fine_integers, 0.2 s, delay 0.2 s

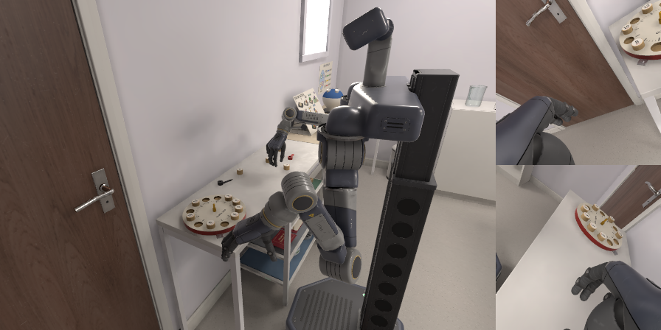R 410 -236 889, 0 0 -100, 25 97 0, 46, tips 15 16 124, 24 77 125, 7 77 125, -10 40 66, -22 40 59. L 251 425 931, 0 0 -100, -98 -20 0, 96, tips 15 12 123, 21 -106 124, 4 -106 125, -13 -107 122, -28 -104 102. Base. Camera 15 900 1430, 40 -81 -42, -90 -43 -4
41048,-23625,88856,3938,31140,-21,4561,1462,1634,12399,2423,7708,12542,653,7681,12495,-997,3998,6598,-2168,3951,5900,25147,42540,93101,-24328,19801,1,9600,1509,1203,12308,2106,-10567,12423,401,-10621,12530,-1251,-10688,12155,-2811,-10438,10221,0,0,0

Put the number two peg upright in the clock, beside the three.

40269,-31017,88491,8497,30223,20,4583,1458,1662,12397,2420,7714,12540,657,7691,12494,-1001,3991,6601,-2086,3959,5922,25138,42546,93073,-24326,19805,-1,9600,1509,1203,12308,2106,-10567,12423,401,-10621,12530,-1251,-10688,12155,-2811,-10438,10221,-4,-11,1
